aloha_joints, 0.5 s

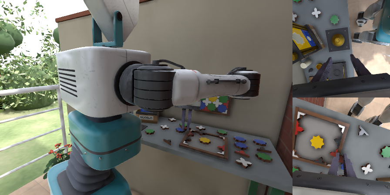R joints 89 23 -95 88 -90 85 39, 488 -79 53, 0 1 -100, -43 90 1, 15. L joints 103 71 -79 135 110 -103 -5, 298 267 190, 0 0 -100, -95 -30 0, 70. Torso joints 379. Base. Camera -179 -454 390, 67 71 -22, 73 -69 2
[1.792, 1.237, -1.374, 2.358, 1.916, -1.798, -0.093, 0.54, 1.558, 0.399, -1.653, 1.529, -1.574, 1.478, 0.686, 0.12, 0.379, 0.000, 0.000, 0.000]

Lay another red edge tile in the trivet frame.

[1.793, 1.236, -1.373, 2.357, 1.918, -1.800, -0.092, 0.54, 1.571, 0.499, -1.674, 1.308, -1.544, 1.471, 0.477, 0.00, 0.378, 0.000, 0.000, 0.000]
